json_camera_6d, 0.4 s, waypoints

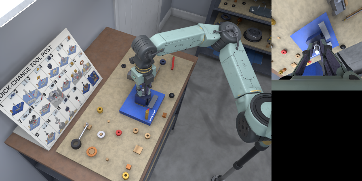R 31 1 988, 1 59 81, 83 -46 32, 20. Base. Camera 906, 1 -60 -80
{"arm": {"position": [0.031, 0.001, 0.988], "rotation": [-0.558, -0.669, 0.491, 0.830, -0.456, 0.322], "gripper": 0.020}, "base": [0.000, 0.000, 0.000]}

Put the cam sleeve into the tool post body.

{"arm": {"position": [0.031, 0.002, 0.989], "rotation": [-0.558, -0.668, 0.492, 0.830, -0.458, 0.320], "gripper": 0.035}, "base": [0.000, 0.000, 0.000]}
